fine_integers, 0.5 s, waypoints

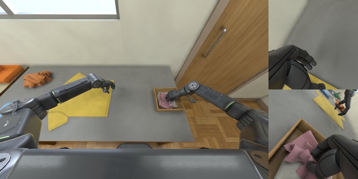R 463 -279 820, 0 5 -100, 9 99 5, 3, tips 14 35 102, 17 50 104, 3 50 105, -11 47 103, -24 48 92. L 540 188 852, -7 5 -100, -82 57 9, 40, tips 12 -13 104, 18 -66 105, 3 -66 105, -11 -65 102, -23 -67 92. Base. Head 0 54. Camera 126 0 1445, 58 0 -82, 0 -100 0
46285,-27855,81954,1376,31361,814,280,1395,3489,10192,1747,5034,10446,346,5024,10455,-1056,4698,10257,-2355,4801,9203,54004,18801,85234,14324,-27554,-1221,3999,1247,-1334,10430,1766,-6617,10505,335,-6571,10526,-1097,-6545,10238,-2327,-6719,9206,0,0,0,8,9503

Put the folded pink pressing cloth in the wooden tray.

48961,-27844,81375,1380,31352,789,0,1388,4170,9914,1678,4495,10242,360,4799,10366,-1056,4683,10253,-2347,4844,9205,54000,18820,85213,14321,-27551,-1216,4024,1219,-1353,10430,1769,-6661,10505,336,-6562,10538,-1094,-6524,10241,-2322,-6697,9204,8,0,0,10,9503
